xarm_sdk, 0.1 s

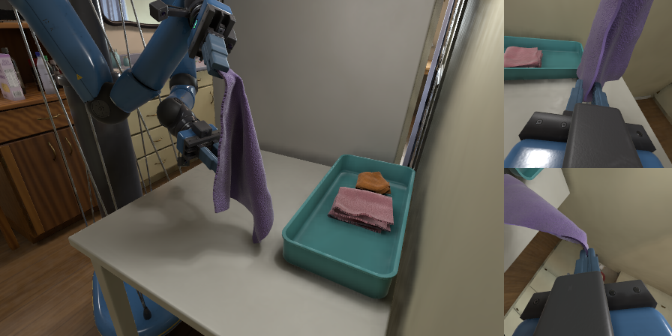R 525 -152 1161, 62 -60 -50, 61 -3 79, 3. L 491 -100 948, 91 -24 -34, -26 -97 0, 21. Base. Camera 824 -530 1218, -47 76 -45, 85 53 0
right.set_servo_cartesian([525.4, -151.9, 1160.7, 122.3, 20.4, 58.5])
right.set_gripper_position(24)
left.set_servo_cartesian([491.1, -100.1, 948.1, 180.0, -70.2, -14.9])
left.set_gripper_position(191)
base.move(0.0, 0.0, 0.0)

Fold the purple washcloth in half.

right.set_servo_cartesian([525.4, -151.9, 1160.7, 122.4, 20.3, 58.4])
right.set_gripper_position(19)
left.set_servo_cartesian([492.5, -96.7, 947.8, 179.9, -70.2, -14.8])
left.set_gripper_position(85)
base.move(-0.1, 0.0, 0.0)
